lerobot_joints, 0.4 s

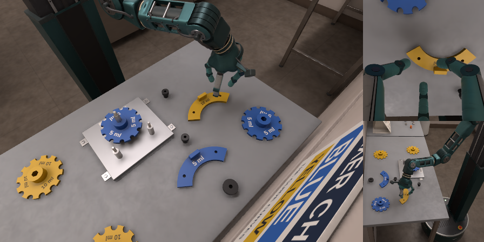R joints -8 25 74 26 -68 137, 560 117 76, 0 0 -100, -67 -75 0, 58, tips 0 -37 152, 33 19 152, -32 19 152. Torso joints 825. Base. Camera 754 -305 575, -35 39 -85, 78 63 -3
{"j1.pos": -8.4, "j2.pos": 24.6, "j3.pos": 73.6, "j4.pos": 26.4, "j5.pos": -67.7, "j6.pos": 136.7, "grip.pos": 39, "thumb_x.pos": 0.0, "thumb_y.pos": -37.1, "thumb_z.pos": 152.0, "index_x.pos": 32.6, "index_y.pos": 18.8, "index_z.pos": 152.2, "middle_x.pos": -32.2, "middle_y.pos": 18.6, "middle_z.pos": 152.3, "t1.pos": 824.8, "forward.pos": 0.0, "left.pos": 0.0, "turn_left.pos": 0.0}

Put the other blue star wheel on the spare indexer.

{"j1.pos": -8.5, "j2.pos": 24.1, "j3.pos": 74.7, "j4.pos": 26.3, "j5.pos": -68.1, "j6.pos": 137.0, "grip.pos": 39, "thumb_x.pos": 0.0, "thumb_y.pos": -37.5, "thumb_z.pos": 152.1, "index_x.pos": 32.0, "index_y.pos": 18.8, "index_z.pos": 152.4, "middle_x.pos": -32.0, "middle_y.pos": 18.7, "middle_z.pos": 152.4, "t1.pos": 824.8, "forward.pos": 110.7, "left.pos": 0.0, "turn_left.pos": 0.0}
